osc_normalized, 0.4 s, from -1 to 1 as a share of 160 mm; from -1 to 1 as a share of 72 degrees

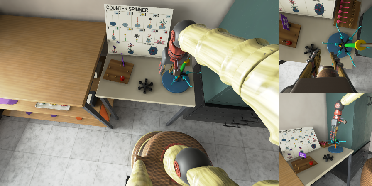R 442 163 180, 19 5 -98, 30 -95 1, 37. Base. Camera 32 207 731, 41 10 -91, 24 -97 0

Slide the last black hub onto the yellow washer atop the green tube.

[-0.110, 0.392, -0.413, -0.001, -0.007, 0.178, 0.43, 0.000, 0.000, 0.000]
